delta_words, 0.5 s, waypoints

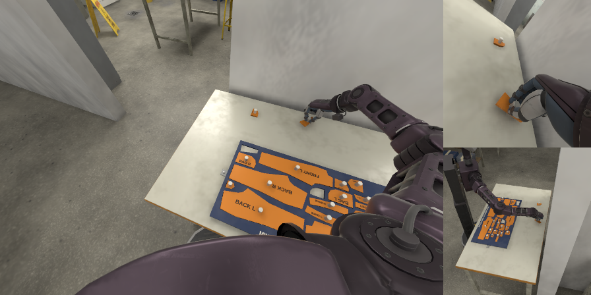R 373 508 462, 0 100 0, -57 0 82, 5, tips 13 29 105, 20 46 106, 5 48 105, -8 35 51, -18 33 47. Base. Camera 1341, 0 85 53, 100 0 0

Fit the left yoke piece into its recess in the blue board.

R left 96 up 51 near 50 cw 17 close 5t501505498i500497499m500498499r500500500l500500500 B500500500
